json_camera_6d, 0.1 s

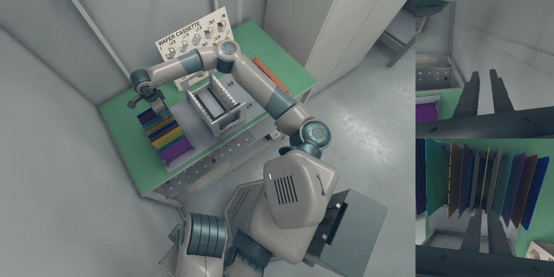R -208 -111 1036, 13 37 92, -53 -76 38, 12. L -85 302 589, -30 51 81, -59 57 -58, 20. Base. Camera 1948, -12 -37 -92
{"right": {"position": [-0.208, -0.111, 1.036], "rotation": [-0.838, 0.536, -0.101, -0.531, -0.758, 0.380], "gripper": 0.012}, "left": {"position": [-0.085, 0.302, 0.589], "rotation": [0.753, 0.645, -0.131, -0.587, 0.568, -0.577], "gripper": 0.020}, "base": [0.000, 0.000, 0.000]}

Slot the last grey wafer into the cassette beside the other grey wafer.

{"right": {"position": [-0.232, -0.105, 1.046], "rotation": [-0.839, 0.533, -0.109, -0.532, -0.762, 0.368], "gripper": 0.012}, "left": {"position": [-0.085, 0.302, 0.589], "rotation": [0.753, 0.645, -0.130, -0.587, 0.569, -0.576], "gripper": 0.020}, "base": [0.000, 0.000, 0.000]}
